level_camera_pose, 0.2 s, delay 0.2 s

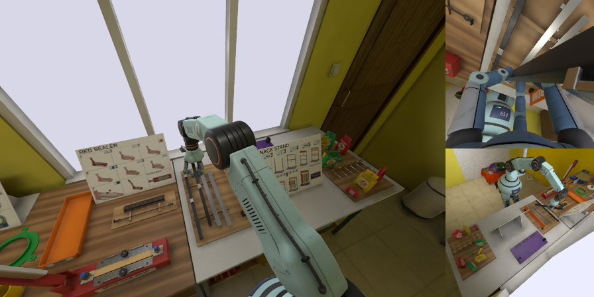R -126 633 530, 8 97 -22, 94 0 35, 8, tips 0 -21 146, 4 6 145, -7 6 143. Base. Camera 1578, 0 66 75, 100 0 0
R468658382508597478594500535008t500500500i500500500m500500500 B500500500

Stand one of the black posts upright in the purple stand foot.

R469658383508597478594500535000t500516492i485488488m512492492 B499455500
